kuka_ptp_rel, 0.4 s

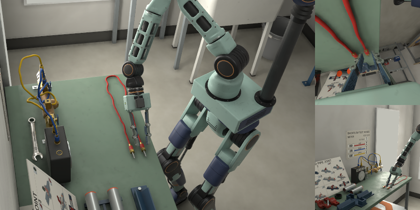R joints 72 51 37 126 28 32 43, 393 -43 885, 25 68 -69, -93 36 1, 31. Torso joints 394. Camera 1224 813 2307, -50 -49 -71, -78 61 13

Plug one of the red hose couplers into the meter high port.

PTP_REL {A1 -0.59, A2 2.29, A3 -0.80, A4 -0.79, A5 -0.35, A6 -1.26, A7 -1.08}
GRIP(0.1)
